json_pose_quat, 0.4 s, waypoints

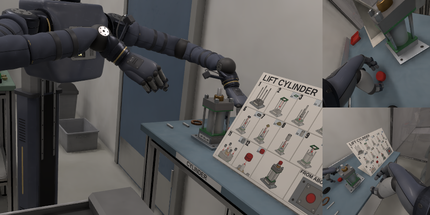R 494 -64 205, 12 70 -71, 99 -17 0, 11, tips 15 28 124, 15 65 125, 6 43 74, -10 40 66, -21 39 60. L 602 296 36, 0 0 -100, -87 49 0, 48, tips 15 -15 124, 24 -78 125, 6 -78 125, -10 -40 66, -22 -39 60. Base. Camera 1055 -956 427, -51 82 -26, 84 54 9
{"right": {"position": [0.494, -0.064, 0.205], "rotation": [0.247, -0.705, -0.596, -0.293], "gripper": 0.011, "thumb": [0.015, 0.028, 0.124], "index": [0.015, 0.065, 0.125], "middle": [0.006, 0.043, 0.074], "ring": [-0.010, 0.040, 0.066], "little": [-0.021, 0.039, 0.060]}, "left": {"position": [0.602, 0.296, 0.036], "rotation": [0.000, -0.503, 0.864, 0.000], "gripper": 0.048, "thumb": [0.015, -0.015, 0.124], "index": [0.024, -0.078, 0.125], "middle": [0.006, -0.078, 0.125], "ring": [-0.010, -0.040, 0.066], "little": [-0.022, -0.039, 0.060]}, "base": [0.000, 0.000, 0.000]}

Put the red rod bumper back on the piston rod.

{"right": {"gripper": 0.012, "middle": [0.007, 0.043, 0.073], "little": [-0.022, 0.039, 0.060]}, "left": {"position": [0.603, 0.297, 0.017], "thumb": [0.014, -0.016, 0.124]}}
